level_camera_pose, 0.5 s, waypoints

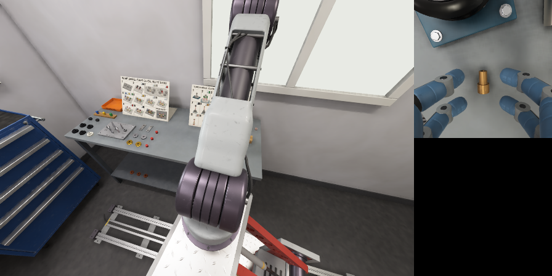R 142 662 547, 0 100 0, 52 0 86, 39, tips 19 -28 147, 18 27 147, -18 28 147, -18 -28 147. Base. Camera 1518, 0 72 69, 100 0 0
R536666387500600500552500586039t500500500i500500500m500500500r500500500 B500500500

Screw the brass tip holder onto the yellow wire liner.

R536669387500600500551500586029t500505500i500495500m500494500r500505500
